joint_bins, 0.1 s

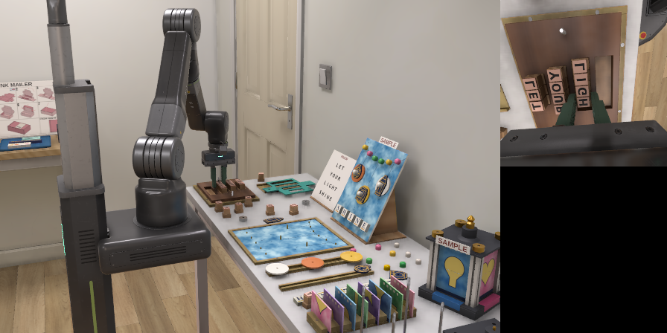R joints -59 43 103 0 33 -31, 329 324 37, 0 0 -100, -100 1 0, 24. Torso joints 462. Base. Camera -216 -1478 653, 33 90 -28, 94 -35 -1

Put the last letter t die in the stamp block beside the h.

128 127 127 128 130 128 79 128 128 128 128
